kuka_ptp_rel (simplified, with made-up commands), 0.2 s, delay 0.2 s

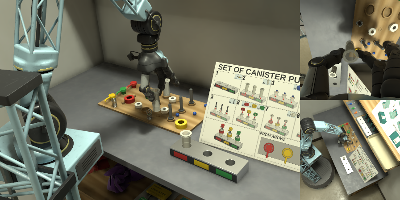R joints 39 12 19 130 -6 38 -1, 494 -177 1015, 2 -1 -100, 97 -25 2, 24, tips 0 -24 175, 30 95 176, 0 23 177, -30 104 173. Torso joints 503. Camera -602 -660 1637, 80 37 -48, 37 -92 -10

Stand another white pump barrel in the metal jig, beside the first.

PTP_REL {A1 3.22, A2 -1.56, A3 -2.92, A4 0.89, A5 1.37, A6 0.67, A7 -1.10}
GRIP(8.9)
